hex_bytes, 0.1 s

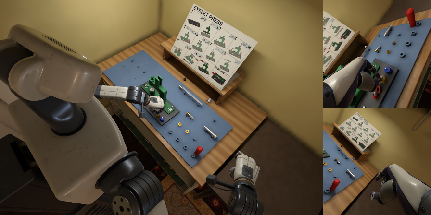R 315 687 171, 16 94 30, 45 -34 83, 22, tips 15 21 124, 15 72 125, 6 43 74, -10 40 66, -21 39 60. L 20 890 504, 6 100 5, -98 7 -20, 0, tips 16 -42 122, 17 -52 123, 7 -45 62, -10 -43 56, -22 -42 51. Base. Camera 961, 4 86 52, 100 -5 0

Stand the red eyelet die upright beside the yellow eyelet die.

800800800800800800C6D800800800800800800800800800800800800800800800800800800800800800F0A7FB8858127F377C8117F380D875800827875806821864800800800
